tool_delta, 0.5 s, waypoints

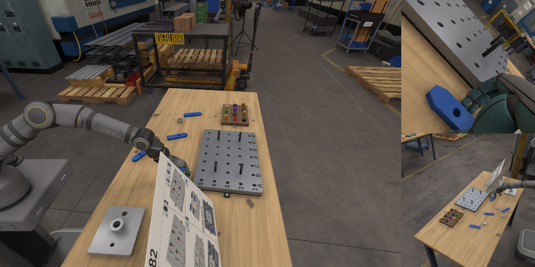R -94 620 526, 0 100 0, 99 0 -13, 36, tips 13 14 104, 18 63 106, 3 63 105. Base. Camera 633, -1 61 79, 100 1 0

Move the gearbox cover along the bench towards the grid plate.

R499498485501501501516t500492500i500509500m500510500
